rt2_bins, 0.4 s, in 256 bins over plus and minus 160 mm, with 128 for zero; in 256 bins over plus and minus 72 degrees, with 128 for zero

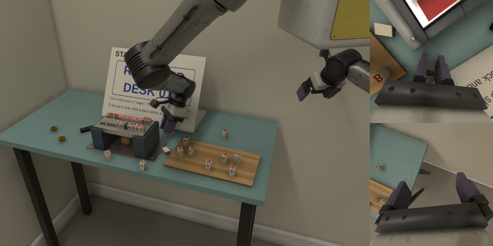R 262 -121 961, 57 0 -82, 0 -100 0, 94. L 418 371 790, -11 39 -91, 96 27 0, 18. Base. Camera -592 498 1422, 84 -17 -52, -20 -98 0

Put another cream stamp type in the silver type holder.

0 128 128 128 128 128 128 0 126 143 188 128 128 121 219 128 128 128
